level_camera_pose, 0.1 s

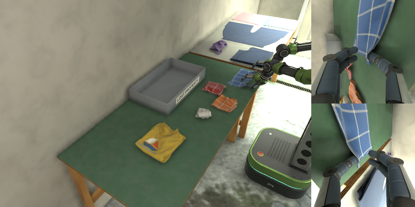R 715 968 1590, -69 57 44, -41 -82 41, 25, tips 0 -21 146, 12 21 147, -12 20 146. L 588 969 1420, -62 57 53, 51 81 -28, 25, tips 0 21 146, 12 -20 147, -12 -21 147. Base. Camera 1004, -3 62 78, 100 4 0
R679742647431557544459418541025t500500500i500500500m500500500 L647742605438557553551581472025t500500500i500500500m500500500 B500500500

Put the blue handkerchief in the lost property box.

R681742646431557544459418541025i500501500 L649742604438557553551581472025
